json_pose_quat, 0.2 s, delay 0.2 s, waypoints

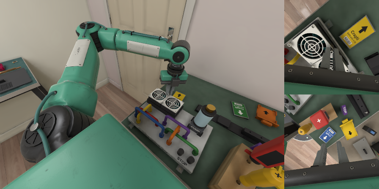R 404 -207 284, 0 0 -100, 88 -48 0, 25. L 490 215 95, 0 1 -100, 71 -70 -1, 8. Base. Camera 114 55 472, 51 48 -71, 68 -73 0
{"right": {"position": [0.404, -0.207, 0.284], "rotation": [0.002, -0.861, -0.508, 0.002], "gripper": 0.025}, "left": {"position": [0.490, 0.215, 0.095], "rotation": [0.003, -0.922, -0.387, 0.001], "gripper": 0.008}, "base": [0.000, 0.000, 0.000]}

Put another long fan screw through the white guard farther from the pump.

{"right": {"rotation": [0.002, -0.861, -0.509, -0.001], "gripper": 0.024}, "left": {"position": [0.490, 0.215, 0.089], "rotation": [0.000, -0.921, -0.391, -0.002], "gripper": 0.000}}
